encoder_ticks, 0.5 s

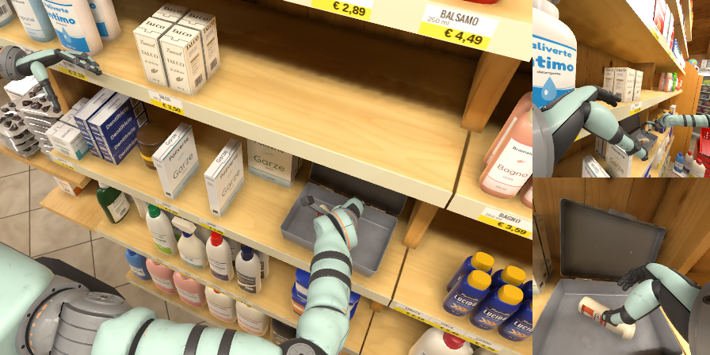R joints 34 91 -46 95 76 -34 80, 526 -469 115, 32 38 -87, 84 -53 8, 49, tips 13 8 104, 18 70 105, 4 70 105. L joints 60 63 -21 126 -96 46 -130, 363 41 424, -20 -87 -45, -83 39 -39, 81, tips 13 10 103, 18 -89 104, 3 -89 105. Torso joints 373. Camera -47 -558 948, 56 27 -79, 44 -90 0
2440,3078,1527,3131,2911,1665,2964,49,13,8,104,18,70,105,4,70,105,2731,2760,1809,3485,951,2573,566,81,13,10,103,18,-89,104,3,-89,105,373

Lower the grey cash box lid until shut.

2462,3064,1557,3148,2728,1627,2980,50,13,8,104,18,70,105,4,70,105,2731,2761,1809,3485,951,2573,566,81,13,10,103,18,-89,104,3,-89,105,373
